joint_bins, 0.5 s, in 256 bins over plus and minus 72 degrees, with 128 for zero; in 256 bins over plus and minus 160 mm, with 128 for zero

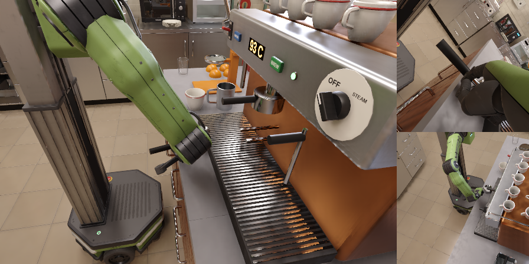R joints -60 111 88 53 16, 355 -391 21, 26 18 -95, -22 97 12, 0, tips 33 78 94, 29 108 122, 5 40 64, -10 38 59. Torso joints 719. Camera 284 -879 488, 16 79 -59, 98 -19 2

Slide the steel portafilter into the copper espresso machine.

137 112 134 136 143 0 128 128 128 128 129 128 128 128 128 128 128 128 128
